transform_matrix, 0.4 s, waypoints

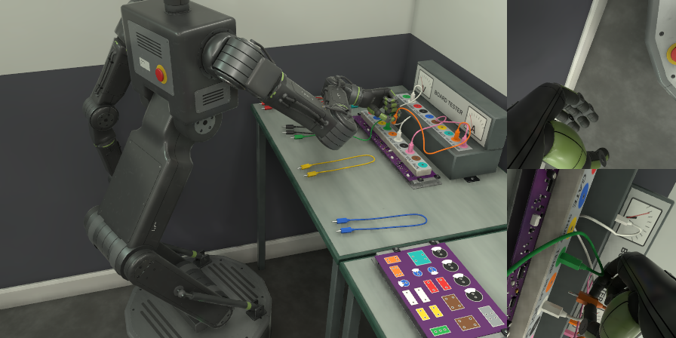R 597 -291 897, 13 -93 -34, 99 14 -1, 1, tips 17 34 106, 19 56 107, 7 45 63, -10 43 56, -22 41 51. L -161 304 439, -69 -32 -65, -40 -58 71, 36, tips 15 -21 124, 21 -72 126, 4 -73 125, -12 -73 122, -27 -75 109. Base. Camera -649 -1121 1668, 52 65 -55, 77 -63 -1
right matrix: -0.053 0.990 0.128 0.597 0.331 0.139 -0.933 -0.291 -0.942 -0.007 -0.335 0.897; gripper: 0.001; thumb: 0.017 0.034 0.106; index: 0.019 0.056 0.107; middle: 0.007 0.045 0.063; ring: -0.010 0.043 0.056; little: -0.022 0.041 0.051
left matrix: 0.607 -0.399 -0.687 -0.161 -0.746 -0.584 -0.320 0.304 -0.274 0.707 -0.652 0.439; gripper: 0.036; thumb: 0.015 -0.021 0.124; index: 0.021 -0.072 0.126; middle: 0.004 -0.073 0.125; ring: -0.012 -0.073 0.122; little: -0.027 -0.075 0.109
base: 0.000 0.000 0.000

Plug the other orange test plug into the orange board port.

right matrix: -0.055 0.990 0.128 0.597 0.315 0.139 -0.939 -0.291 -0.948 -0.012 -0.319 0.893; gripper: 0.000; thumb: 0.020 0.053 0.095; index: 0.023 0.038 0.096; ring: -0.011 0.042 0.056; little: -0.021 0.041 0.051
left matrix: 0.604 -0.401 -0.689 -0.161 -0.750 -0.579 -0.320 0.303 -0.270 0.710 -0.650 0.439; gripper: 0.037; index: 0.021 -0.072 0.125; little: -0.027 -0.076 0.110
base: 0.000 0.000 -0.001
